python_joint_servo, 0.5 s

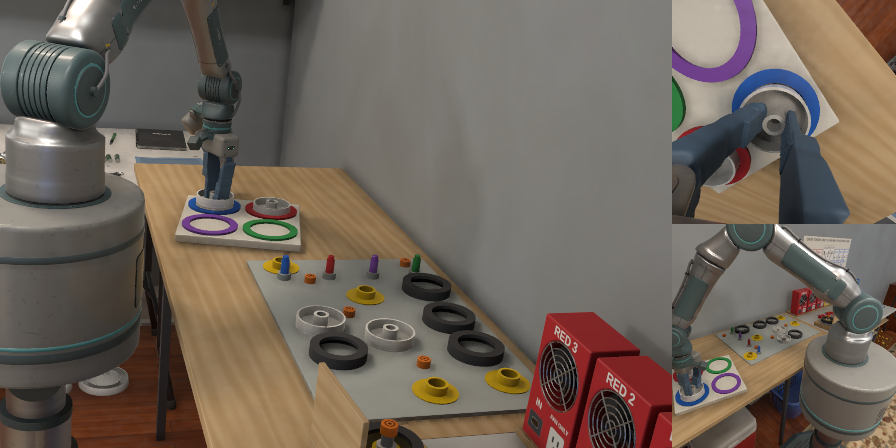R joints -54 51 96 1 31 30, 367 495 47, 0 0 -100, -39 92 0, 23. Torso joints 269. Base. Camera 40 -1373 676, 30 89 -33, 95 -28 11
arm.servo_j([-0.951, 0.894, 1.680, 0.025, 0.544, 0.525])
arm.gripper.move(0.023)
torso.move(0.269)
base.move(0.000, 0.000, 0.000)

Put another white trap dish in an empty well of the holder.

arm.servo_j([-0.951, 0.912, 1.676, 0.024, 0.528, 0.525])
arm.gripper.move(0.000)
